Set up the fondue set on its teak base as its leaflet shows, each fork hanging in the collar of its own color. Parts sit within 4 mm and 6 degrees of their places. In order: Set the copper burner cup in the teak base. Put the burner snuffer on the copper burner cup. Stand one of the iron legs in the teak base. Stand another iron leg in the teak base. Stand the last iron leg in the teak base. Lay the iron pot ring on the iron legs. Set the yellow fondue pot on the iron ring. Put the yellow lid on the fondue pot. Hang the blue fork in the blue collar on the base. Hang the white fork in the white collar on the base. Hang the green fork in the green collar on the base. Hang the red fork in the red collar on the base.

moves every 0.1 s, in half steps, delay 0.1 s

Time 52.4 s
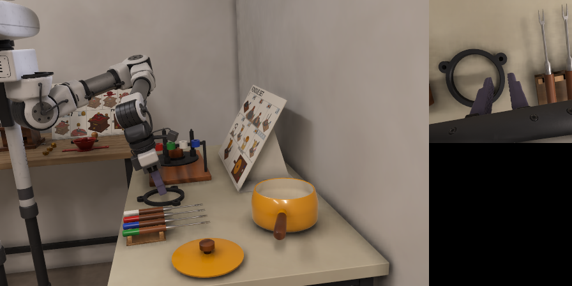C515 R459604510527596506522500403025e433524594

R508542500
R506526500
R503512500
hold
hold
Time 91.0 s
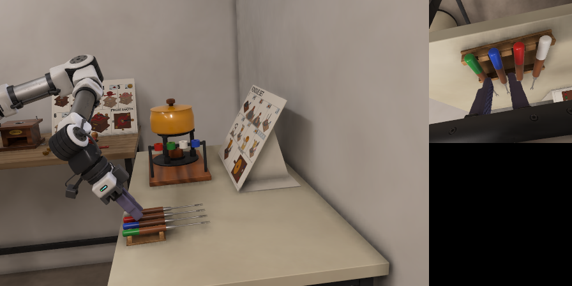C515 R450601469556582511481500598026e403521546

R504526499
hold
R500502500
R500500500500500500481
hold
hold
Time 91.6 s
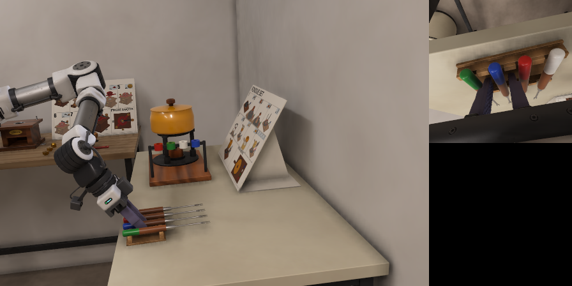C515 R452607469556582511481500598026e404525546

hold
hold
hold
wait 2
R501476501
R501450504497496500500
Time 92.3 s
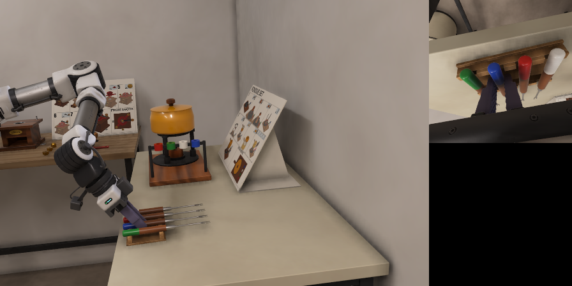C515 R452607469556582511481500598014e404524546

R505432512487484495500
R510424520479472492500e480480535
R514420527472462490500
R514418533468458489500
R516418535467456487500
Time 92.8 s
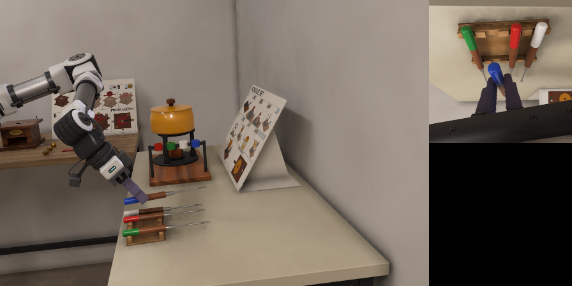C515 R454590473558581510463515592014e399519553

R517418533467454487500
R516418532467456487500e479492533
R516418532467456487500e487518533
R517418533467456487500e489522532
R518418535467456487500
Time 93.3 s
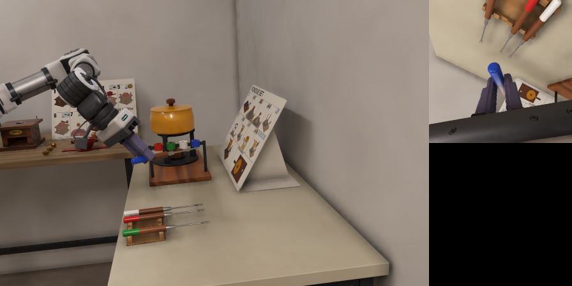C515 R458567482563577510435546560014e393517563

R517416533465458486500
R514418533464458487500
R517424536464458487500
R518430540464460487500
R518438546464460487500
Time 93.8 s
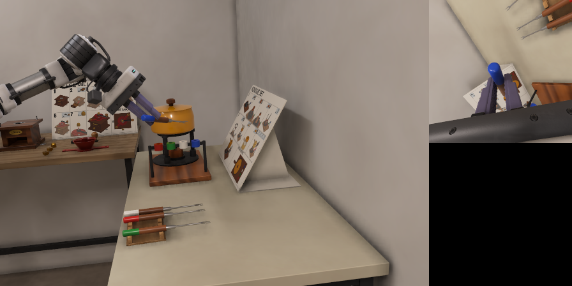C515 R462545492567573511426566512014e389516568

R520448555462460486500
R526466563462460486500e483524532
R527480573461460487500
R528492580461460487500e471528543
R528498583461462487500e466528545
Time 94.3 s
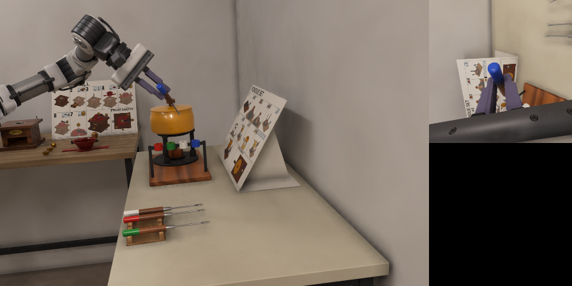C515 R469533510572569512442568456014e382521579

R525500586460464486500e466534542
R525500586460464486500e469544540
R523498587458464487500
R520498587458464487500
R518500587458464487500
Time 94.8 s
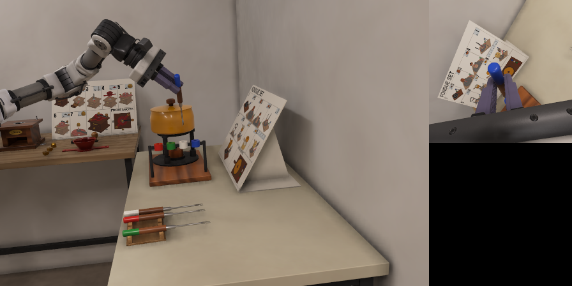C515 R475533531575565512468552421014e375530587

R518498587458464487500
R518498587458466487500
R516500586460466486500
R514504583461468487500
R511506571465472489500
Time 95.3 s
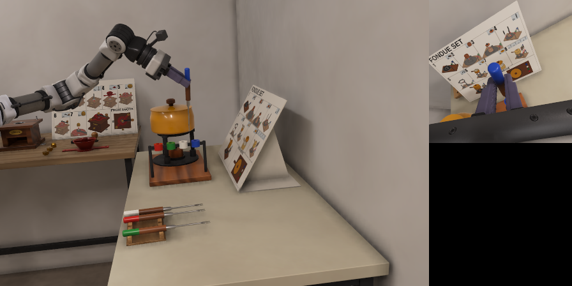C515 R480533557579559513505514401014e367544594

R507522546478482493500
R503532519490492495500
R501524504
R500510500
hold
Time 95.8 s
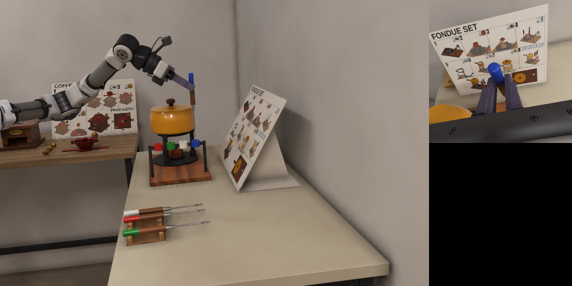C515 R481539565581557513517499401014e365551595

hold
R500512500
R499526501501500501500
R500538503
R500544500
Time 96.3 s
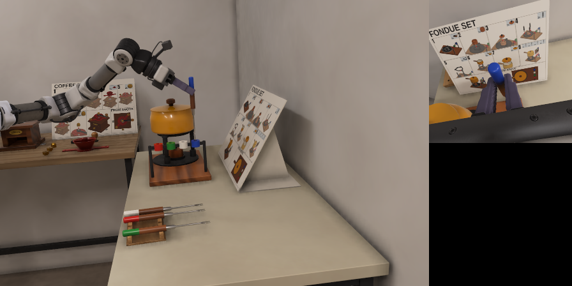C515 R481543565580558514517500401014e364553596

R500556500
R500566500
R500570500
R500566500
R500552500
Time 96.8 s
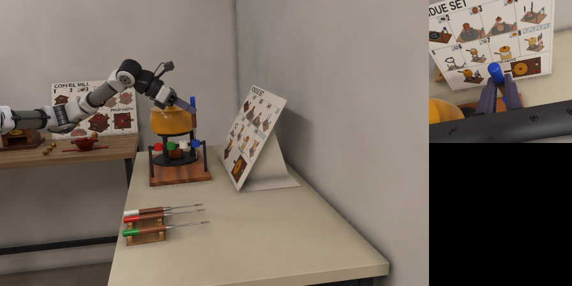C515 R481560565580558514517500401014e361564596

R500538500499500501500
R500528500
R500524500
R499516499
hold
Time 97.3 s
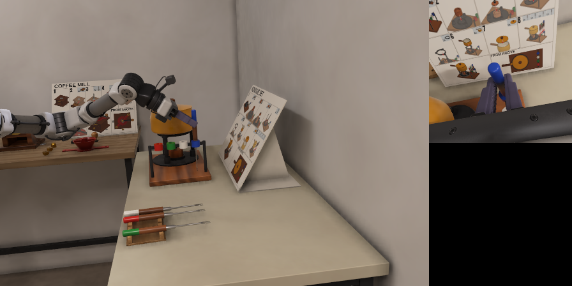C515 R481568565580558513517500401014e359569595

hold
hold
R500504500500500500513
hold
hold
R500504500500500503500
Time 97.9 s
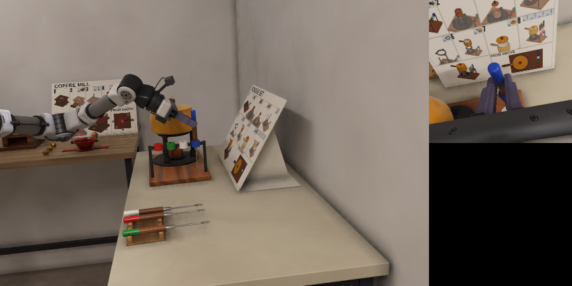C515 R481568565581557514517500401014e359569595

hold
hold
R494486500
R483464496
R471450489504504502500
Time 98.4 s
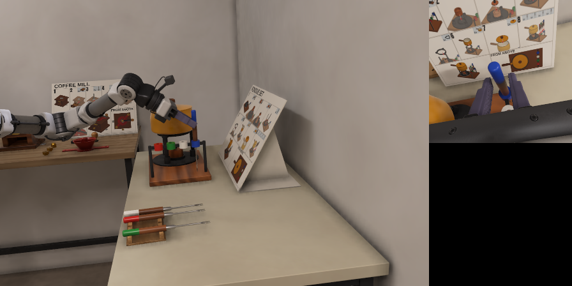C515 R479565565580558514517500401027e359567596

R463450480513512505500
R466470466527522508500
R472502452542532513500
R477524442553540516500
R476530438556546517500
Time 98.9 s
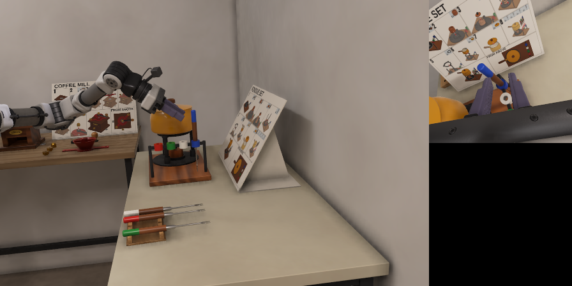C515 R471560555578561513493529405027e358557598

R474530437554546518500
R476530438554546518500
R477530437554548518500
R477530437552548518500
R476530438552550518500
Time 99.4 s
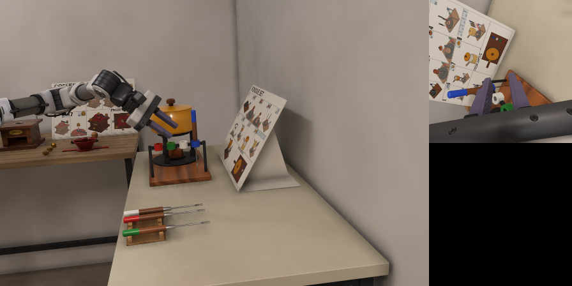C515 R465568537573567512450565443027e362543597

R476530438552550518500
R477530437549550518500
R477530437549552518500
R476530438549552518500
R476530438547552516500
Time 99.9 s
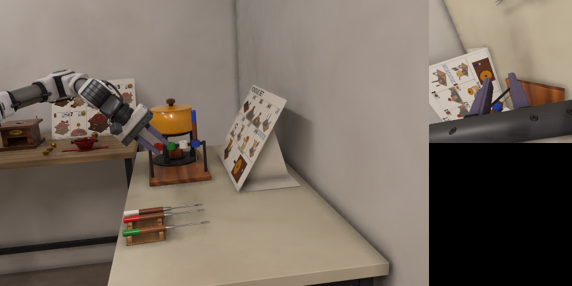C515 R458576520568572512427568507027e371529591

R474530437547554516500
R474530437546556518500
R477530437545556516500
R477530437545556516500
R476528438545556516500
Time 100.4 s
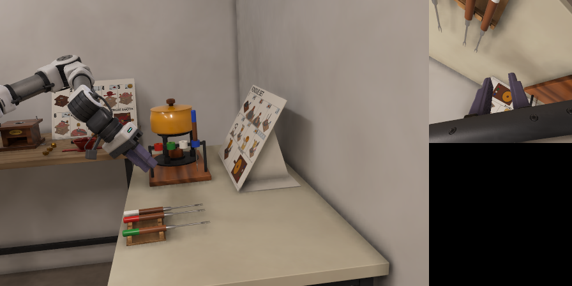C515 R453584505563577510436545563027e379520582

R476528438543556517500e543500455
R477528440539554516500e543520461
R480526448535550514500e536510459
R485520460529538511500
R488512473520526506500
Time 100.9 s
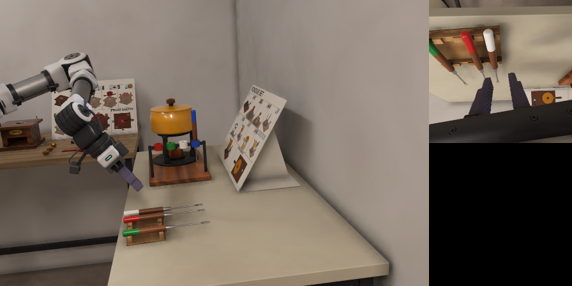C515 R447591489557581510472508596027e390519569

R494506484510514505500
hold
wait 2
R500500500
R500504500
R504522502
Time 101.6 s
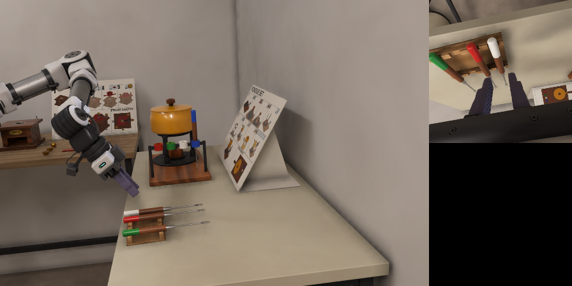C515 R445592486556582511481500598027e392518565

R508542500
R511554500
R511554500
R508546500
R507534502
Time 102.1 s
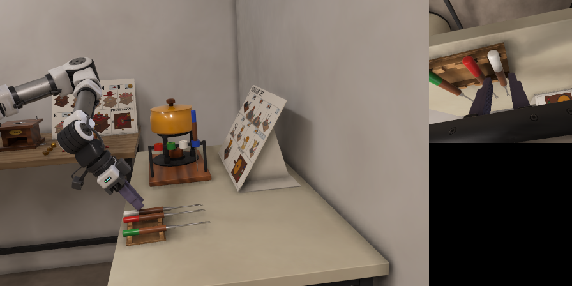C515 R448603487556582511481500598027e395523564

R504518502
hold
hold
R499500499501500499480
hold
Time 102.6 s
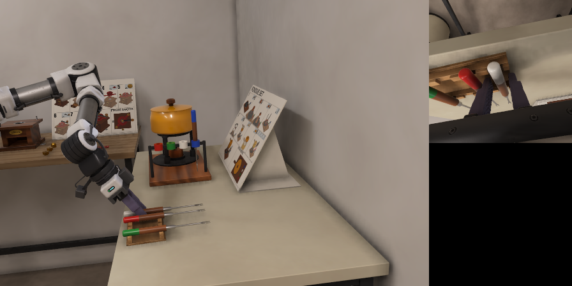C515 R449607487556582511481500598027e396526563

hold
hold
hold
hold
hold
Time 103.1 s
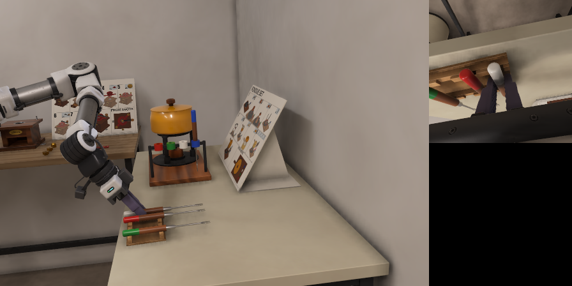C515 R448607487557582511481500598014e396526563

hold
R501476501497500500500
R501450501496498498500
R502434509489486497500
R506428516479470492500
R510426520471462489500
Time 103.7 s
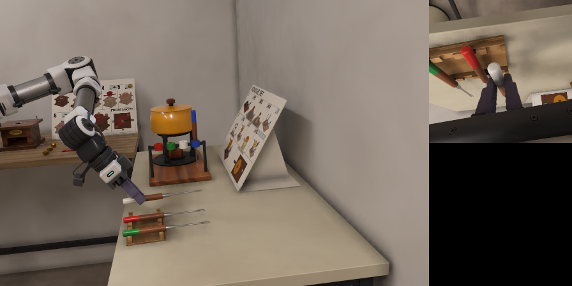C515 R449596488557581510474507596014e394522565

R510426523468458489500e473494533
R512426525467456487500e475500531
R512426525467456487500
R512426525467456487500
R512424525465456489500
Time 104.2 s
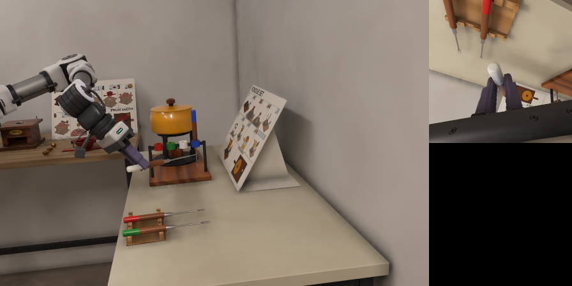C515 R452574495563577510439541568014e385519575

R512424525465456489500
R512426525465458489500
R512426525465458486500
R512426525465458486500
R512426525464458487500
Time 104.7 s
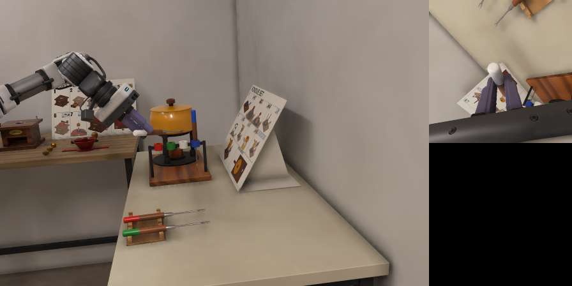C515 R455556501567574510427562528014e381518579

R510428526462458489500e491504511
R511432530464460487500
R514438533464460487500
R517448539462460486500
R516460547461460487500
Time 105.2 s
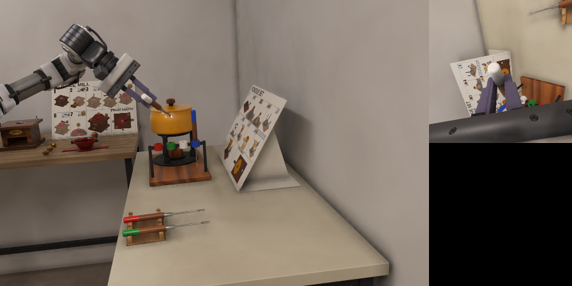C515 R458537511571570511435571471014e377518582

R520474560461462487500
R523488569461462487500
R524496573461462487500
R522500575460462486500
R521500576460464486500
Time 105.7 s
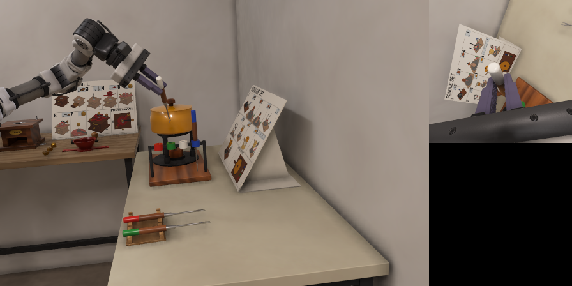C515 R464533529575565512462557427014e371528590

R518500576458464487500
R518498576458464487500
R517498577458466487500
R517500577458466487500e480554516
R514500577457466485500e482554513
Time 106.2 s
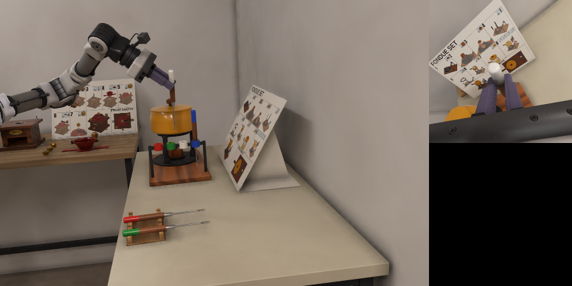C515 R468533548578562512492529405014e365538595

R514502571460468486500
R510506564465472489500
R507522540478482493500
R504534516492492497500
R501524504499498499500
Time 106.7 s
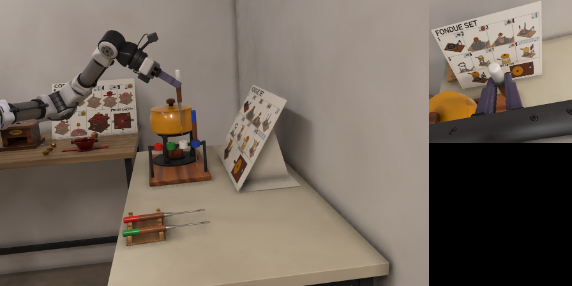C515 R471537563581558513517499401014e360552598

hold
R499500499
hold
hold
hold
R501512501
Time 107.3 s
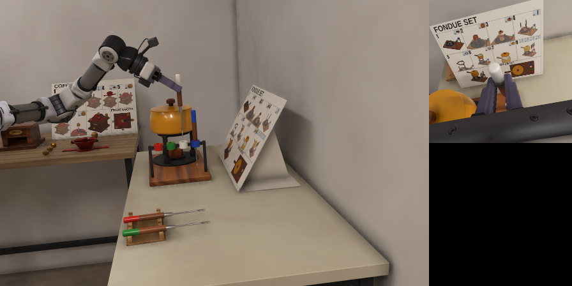C515 R471539563581558513517499401014e360553598

R503526503
R501538501
R500544500
R500556500
R499566501
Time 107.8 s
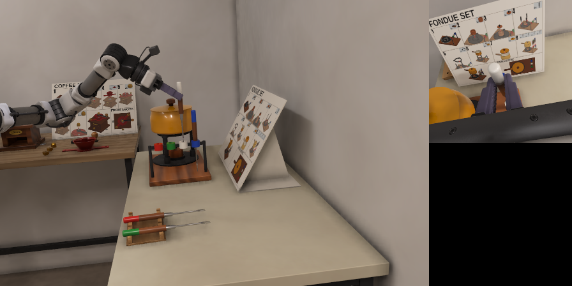C515 R471547564581557513517499401014e357560598

R500570500
R499566499
R500552500
R499538501
R500530500
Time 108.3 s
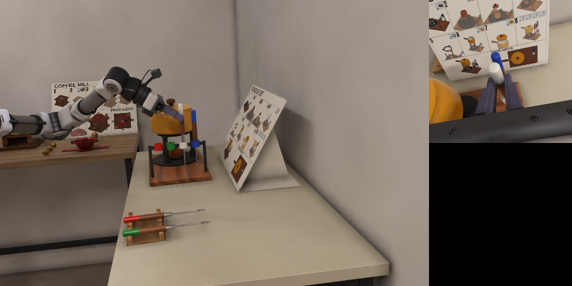C515 R471563564581557513517499401014e354569597

R500528500
R500516500
hold
hold
R500504500500500503513
hold
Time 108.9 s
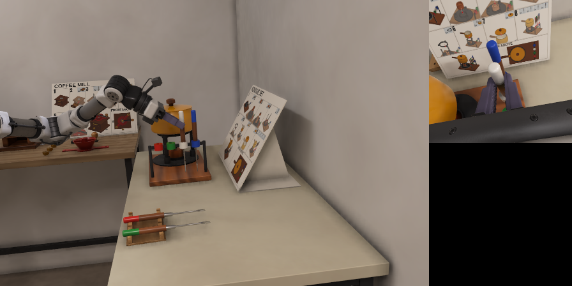C515 R471568564581557513517500401014e352572597

hold
hold
hold
hold
R493486498
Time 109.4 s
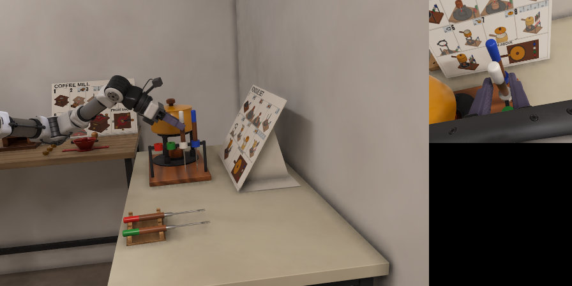C515 R471568564580558513517500401027e352572597

R482464498
R471450489506504500500
R467450473514510503500
R472470455527522508500
R481502436542534513500
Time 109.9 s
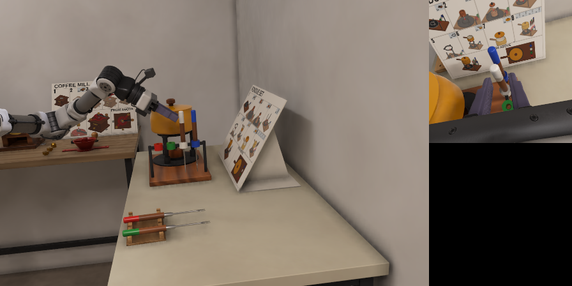C515 R465558560580558513511507401027e353564599

R486524423553540516500
R488530419554544518500
R488530416554546518500
R489530417554546518500
R489530417553548516500
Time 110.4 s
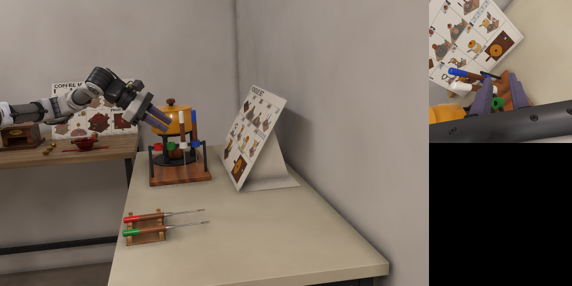C515 R462564541576563512475547416027e359552598

R488530416552548518500
R488530416552550518500
R488528416552550518500
R488530419550550516500
R488530419550552516500
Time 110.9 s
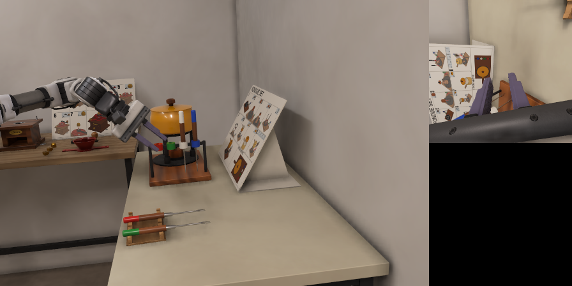C515 R459571518571569512437570467027e373537590

R488530416549552518500
R488528416547552516500
R489528417547554516500
R489528417546556518500
R488530416546556518500
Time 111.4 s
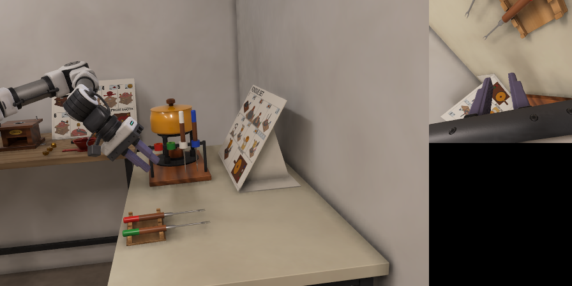C515 R456580493566575511428557540027e390522570

R486530417545556516500
R486530417545556516500
R488530419543556517500e539492421
R488528422539554516500
R490526430535550514500
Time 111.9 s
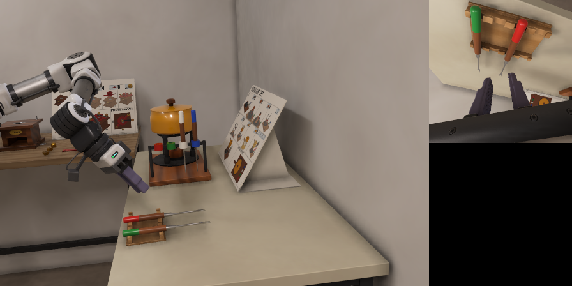C515 R452588471559580510457521588027e401518549

R492518447528540510500
R494512464520526506500
R497506481510514505500
R498502491
R500500497500500500500
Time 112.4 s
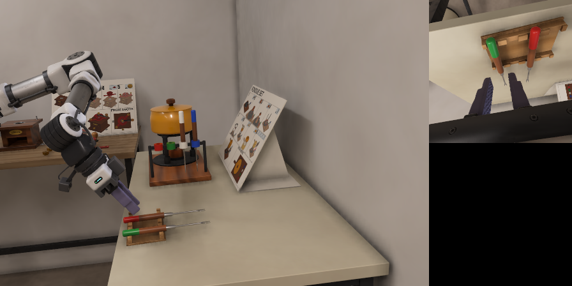C515 R450592460556582511481500598027e404518540

R500500500
hold
hold
R506522500
R510544502
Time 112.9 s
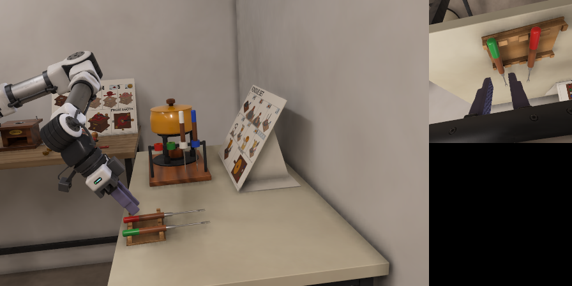C515 R450593460556582510481500598027e404518540

R513556502
R511552500
R508544500
R507534502
R504518502
